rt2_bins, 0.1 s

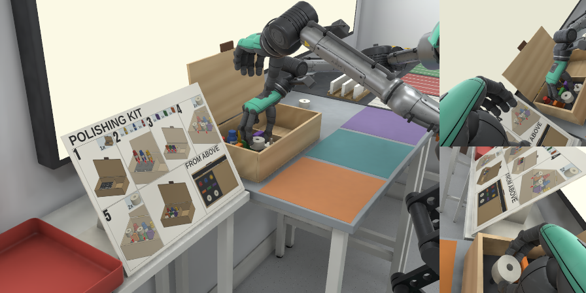R 569 -86 896, 4 18 -98, 78 61 15, 33, tips 15 22 124, 24 72 125, 6 70 125, -10 43 56, -22 42 51. L 538 168 1140, 17 -32 -93, -42 83 -36, 51, tips 15 -14 125, 21 -80 125, 4 -80 125, -12 -81 122, -28 -83 110. Base. Camera 442 1135 1439, 17 -89 -42, -98 -19 0

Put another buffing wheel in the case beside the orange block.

0 128 127 127 128 128 128 206 128 128 128 128 128 128 128 128 128 128 128 128 128 128 128 128 128 128 128 128 128 117 128 128 128 128 128 128 128 128 128 128 128 128 128 128 128 128 128 128
